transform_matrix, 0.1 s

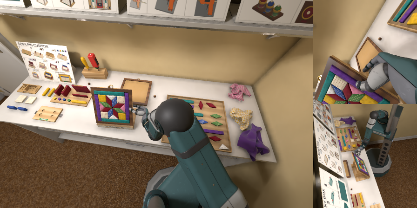R 156 609 147, -35 94 4, 77 31 -56, 20, tips 15 22 124, 16 71 125, 6 43 74. Base. Head 46 58. Camera -12 223 821, 37 38 -85, 72 -69 0
matrix: 0.533 0.769 -0.353 0.156 0.170 0.311 0.935 0.609 0.829 -0.558 0.035 0.147; gripper: 0.020; thumb: 0.015 0.022 0.124; index: 0.016 0.071 0.125; middle: 0.006 0.043 0.074
base: 0.000 0.000 0.000
head: 0.804 1.011

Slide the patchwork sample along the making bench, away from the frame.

matrix: 0.532 0.766 -0.361 0.152 0.175 0.318 0.932 0.612 0.829 -0.559 0.035 0.148; gripper: 0.015; thumb: 0.015 0.027 0.123; index: 0.016 0.066 0.124; middle: 0.006 0.044 0.074
